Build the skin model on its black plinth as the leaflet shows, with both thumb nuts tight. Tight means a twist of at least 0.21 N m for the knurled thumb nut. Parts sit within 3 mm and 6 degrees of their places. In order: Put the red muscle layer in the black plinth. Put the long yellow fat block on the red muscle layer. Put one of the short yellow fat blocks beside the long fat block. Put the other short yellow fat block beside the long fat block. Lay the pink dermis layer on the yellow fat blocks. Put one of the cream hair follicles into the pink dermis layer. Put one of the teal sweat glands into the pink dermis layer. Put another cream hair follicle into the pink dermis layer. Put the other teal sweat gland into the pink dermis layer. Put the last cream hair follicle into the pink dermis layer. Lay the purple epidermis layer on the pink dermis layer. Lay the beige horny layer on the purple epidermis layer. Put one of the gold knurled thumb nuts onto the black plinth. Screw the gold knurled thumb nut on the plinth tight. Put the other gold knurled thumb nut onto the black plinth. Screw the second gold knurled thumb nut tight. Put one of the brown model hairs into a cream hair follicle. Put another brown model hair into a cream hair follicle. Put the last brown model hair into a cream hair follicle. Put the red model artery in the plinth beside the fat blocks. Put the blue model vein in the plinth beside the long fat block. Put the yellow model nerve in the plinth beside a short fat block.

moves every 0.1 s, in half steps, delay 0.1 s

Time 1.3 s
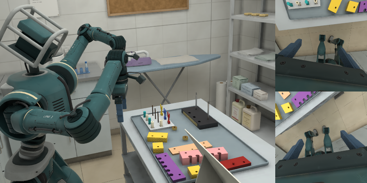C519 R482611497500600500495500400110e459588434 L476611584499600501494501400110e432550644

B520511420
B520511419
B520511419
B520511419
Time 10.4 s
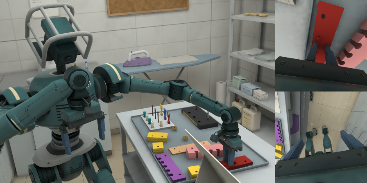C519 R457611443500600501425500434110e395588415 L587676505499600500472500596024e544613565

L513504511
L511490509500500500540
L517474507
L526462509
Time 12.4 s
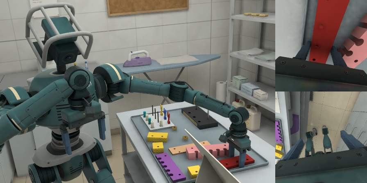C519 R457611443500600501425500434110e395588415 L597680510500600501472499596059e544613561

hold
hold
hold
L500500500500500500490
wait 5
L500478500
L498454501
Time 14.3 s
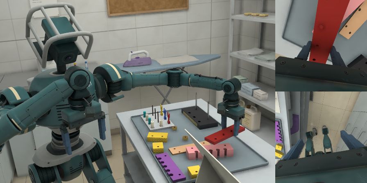C519 R457611443500600501425500434110e395588415 L597655537501600501442500582054e543604586

L498464622498456501500
L497464620501456502500
L496464623501454502500
L497464620500456500500
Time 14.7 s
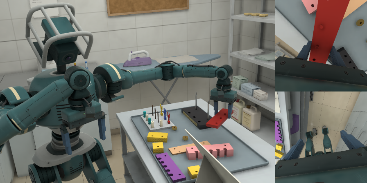C519 R457611443500600501425500434110e395588415 L596648560500600501421500561054e536600604

L496468623500456500500
L496474626500456500500
L498484624500456500500
L496492626500454500500e469492536
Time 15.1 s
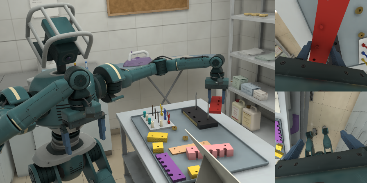C519 R457611443500600501425500434110e395588415 L595641590500600501404500527054e527596617

L496496626500454500500e470496531
L496500623500456500500e479500522
L497502613500460500500
L498502597500464500500
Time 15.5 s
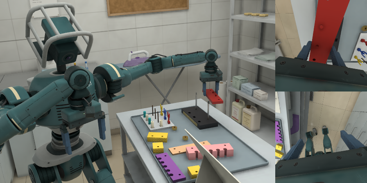C519 R457611443500600501425500434110e395588415 L595641617500600500400500493054e521595623

L499500574503474500500
L498500548503482500500
L499500520500492500500
L500498507
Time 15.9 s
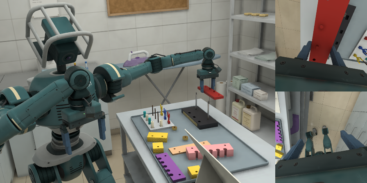C519 R457611443500600501425500434110e395588415 L594641632500600501403500475054e520595624

hold
hold
L482500498501500502500
L460500496502500503500
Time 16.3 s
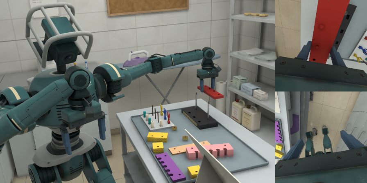C519 R457611443500600501425500434110e395588415 L594641632500600501403500475054e520595624

L446500497502500506500
L442502497503502508500
L455506495
L473510497501500504500
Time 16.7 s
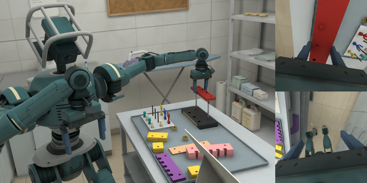C519 R457611443500600501425500434110e395588415 L583641631496600504403497476054e511593631

L489508498
hold
hold
hold
hold
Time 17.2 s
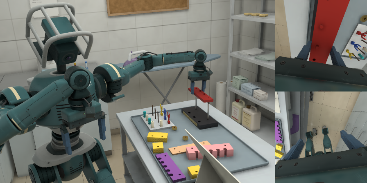C519 R457611443500600501425500434110e395588415 L580643631494600504403495476054e509593632

hold
L503502500
L503506500499500498500
L501508502
L498506501
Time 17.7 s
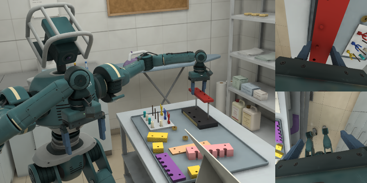C519 R457611443500600501425500434110e395588415 L581644631495600503403496476054e509593632

L500508500
L500508500
L500508500
L500508500
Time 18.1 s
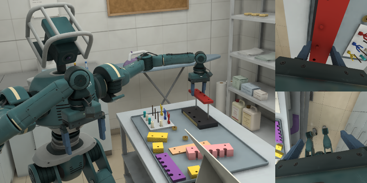C519 R457611443500600501425500434110e395588415 L581646631495600503403496476054e508593632

L502508499
L502508499
L502508499
L502508499
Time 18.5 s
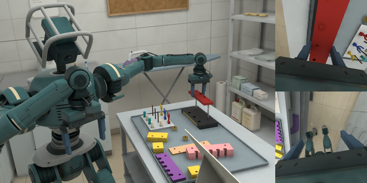C519 R457611443500600501425500434110e395588415 L581647631495600503403495476054e509593632

L502508499
L503508500
L503508500
L503508500500500497500
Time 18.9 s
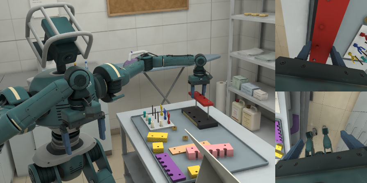C519 R457611443500600501425500434110e395588415 L580649631495600503403495476054e509593632

L503510500498500494500
L501510502496500491500
L500508500494500492500
L500504500497500495500
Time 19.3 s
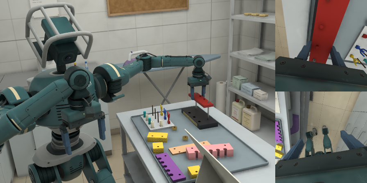C519 R457611443500600501425500434110e395588415 L580651631499600501403499476054e507594633

L500500500
hold
hold
L500514500
L500530500
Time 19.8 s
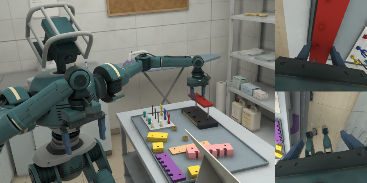C519 R457611443500600501425500434110e395588415 L580652631500600500403500476054e505594634

L500544500
L500552500
L500556500
L500556500
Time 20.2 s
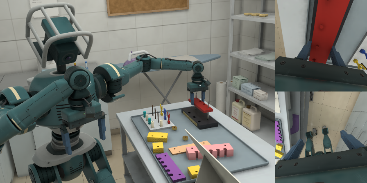C519 R457611443500600501425500434110e395588415 L580659631500600500403500476054e506595634

L500546500
L500534500
L501524502
L500516500
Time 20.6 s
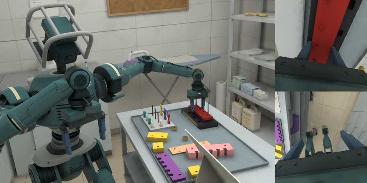C519 R457611443500600501425500434110e395588415 L580671631500600500403500476054e508596633

L500508500
hold
hold
L501500502500500500500
hold
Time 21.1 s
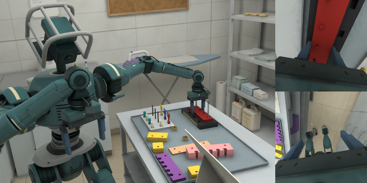C519 R457611442500600501425500434110e395588415 L580673631500600501403500476054e509596632

hold
hold
L500500500
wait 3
L500500500500500500514
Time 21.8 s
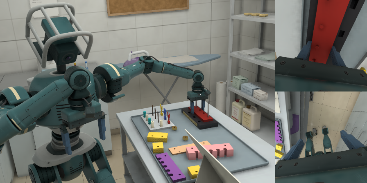C519 R457611443500600501425500434110e395588415 L580673631500600501403500476054e509596632

L500500500500500500513
hold
hold
L500496500
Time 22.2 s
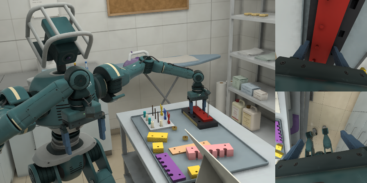C519 R457611443500600501425500434110e395588415 L580673631500600501403500476067e509596632

L500480500499500498500
L495462496
L480448482500494500500
L463448465500484500508
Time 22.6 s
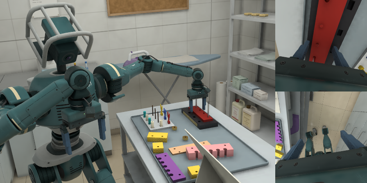C519 R457611443500600501425500434110e395588415 L580668631500600500403500476067e507595633

L441466441500472500500
L422488425501460502500
L414500417500454503500e448490520
L411504413498452501500e453496516
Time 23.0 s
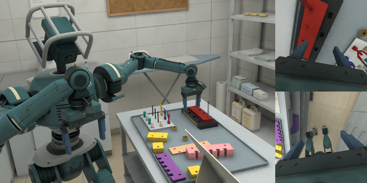C519 R457611443500600501425500434110e395588415 L568661619501600501410501457075e497591638

L409506410498452501500e458490513
L409506413498452501500e469490508
L410506412500452503500e482494506
L410510412500452503500e492498503
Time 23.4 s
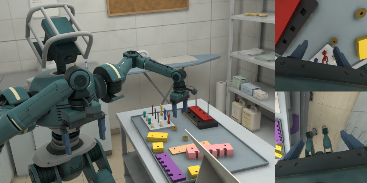C519 R457611443500600501425500434110e395588415 L551661603501600501427501432075e488589641

L411520413498452501500e504500499
L414528417498454501500e520504493
L424528424498460501500e531504492
L445524443500472503500e536508492
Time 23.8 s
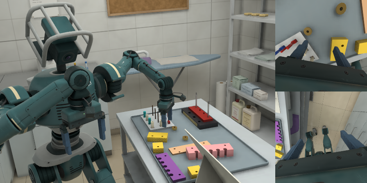C519 R457611443500600501425500434110e395588415 L529665582500600501460501408075e489589641

L475512471498486501500
L493504490
hold
hold
